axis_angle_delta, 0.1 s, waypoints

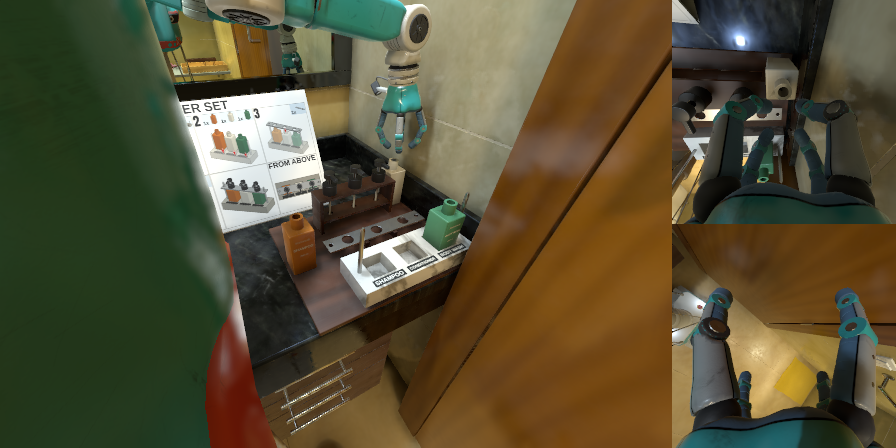R 236 -437 625, 56 -3 -83, -7 -100 0, 126, tips 0 -73 123, 72 0 123, 0 72 123, -72 0 123. L 560 496 180, 10 -4 -99, 72 69 4, 39, tips 0 26 123, 26 0 123, 0 -26 123, -26 0 123. Base. Head 58 38. Camera 121 73 407, 42 67 -62, 85 -53 0

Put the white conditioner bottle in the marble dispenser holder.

right position: 0.0 0.0 0.0
left position: 0.1 1.4 0.1; rotation: 0.56 -0.82 0.12 0.6; index: 0.0 0.0 0.0; middle: 0.0 0.0 0.0; ring: 0.0 0.0 0.0
base: 0.0 0.0 0.0
